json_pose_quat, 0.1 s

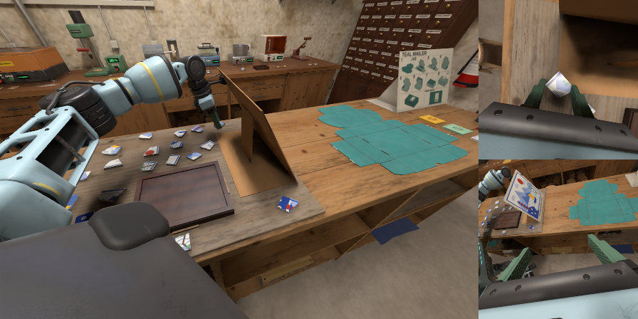R 550 -343 418, 32 69 -64, 91 -42 0, 110. L 623 483 72, 26 -19 -95, -64 -77 -3, 47. Base. Head 38 41. Camera 214 52 386, 59 46 -66, 62 -79 0
{"right": {"position": [0.550, -0.343, 0.418], "rotation": [0.228, -0.765, -0.486, -0.355], "gripper": 0.110}, "left": {"position": [0.623, 0.483, 0.072], "rotation": [0.043, 0.927, -0.338, 0.156], "gripper": 0.047}, "base": [0.000, 0.000, 0.000], "head": [0.663, 0.720]}

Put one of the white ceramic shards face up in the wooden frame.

{"right": {"position": [0.550, -0.343, 0.417]}, "left": {"position": [0.579, 0.446, 0.071], "rotation": [0.064, 0.890, -0.424, 0.153], "gripper": 0.038}}
